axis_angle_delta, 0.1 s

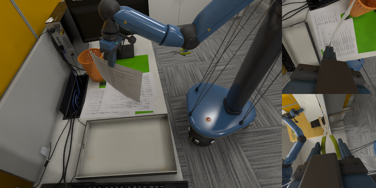R 307 -138 736, 31 95 -2, -3 -1 -100, 60. L 660 321 997, 20 9 -98, -24 -96 -14, 2. Base. Camera 402 849 1436, 18 -62 -76, -98 -14 -11

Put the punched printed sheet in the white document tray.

right position: 0.0 0.0 0.0; rotation: 0.84 -0.53 0.12 0.1; gripper: 5.9
left position: -0.2 3.5 0.5; rotation: -0.27 -0.04 0.96 13.5; gripper: 0.0
base: 0.0 0.0 0.0
